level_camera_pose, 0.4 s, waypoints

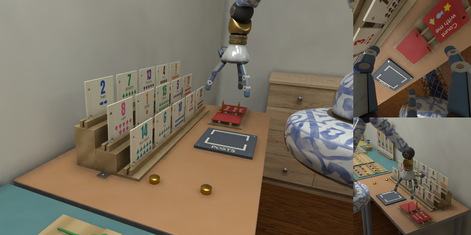R 202 172 869, -2 100 -2, 100 2 -10, 142, tips 0 -82 147, 71 41 147, -71 41 147. Base. Camera 301, 1 31 95, 100 -5 0
R550543467498600498600502490142t500500500i500500500m500500500 B500500500

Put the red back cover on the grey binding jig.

R551547468500600500593500464142
